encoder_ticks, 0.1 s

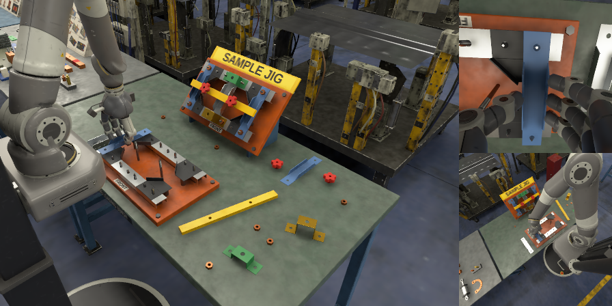R joints -8 21 26 139 -25 24 -46, 356 196 91, 1 5 -100, 1 100 5, 30, tips 0 -29 175, 30 25 177, 0 25 177, -30 25 178. Torso joints 839. Base. Camera -128 -809 812, 57 56 -60, 71 -71 1
1957,2283,2339,3633,1759,2324,1527,30,0,-29,175,30,25,177,0,25,177,-30,25,178,839,0,0,2048

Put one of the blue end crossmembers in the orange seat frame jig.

1935,2302,2316,3633,1743,2300,1554,16,0,-8,168,30,13,173,0,13,174,-30,12,174,839,0,0,2048
